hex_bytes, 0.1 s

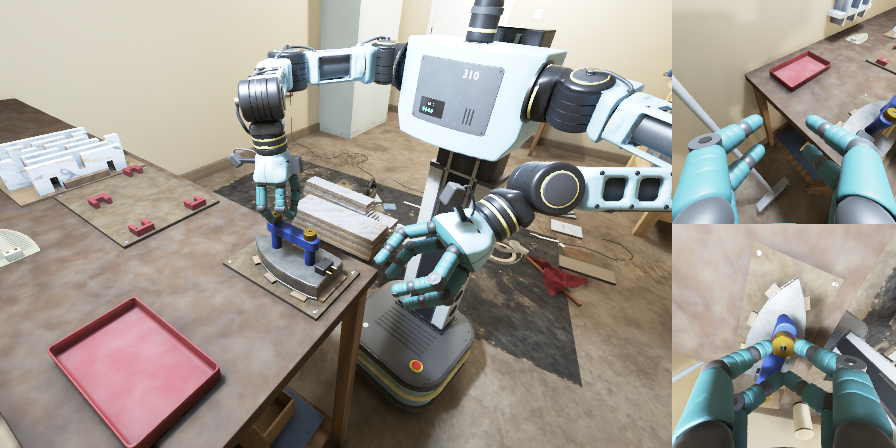R -87 364 559, 12 99 -3, 25 0 97, 19, tips 18 -18 130, 19 17 130, -19 5 126, -19 -5 126. L 101 312 328, -79 57 -21, -26 0 97, 44, tips 19 30 131, 19 -30 131, -19 -30 131, -19 30 131. Base. Camera 491, 3 57 82, 100 -5 0

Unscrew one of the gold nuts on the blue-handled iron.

7FF7E080083F8029A1D1F8007C380F80085C81A80083D8158007C48168008008008008008009BF800800800800800800800800800800800800800800800
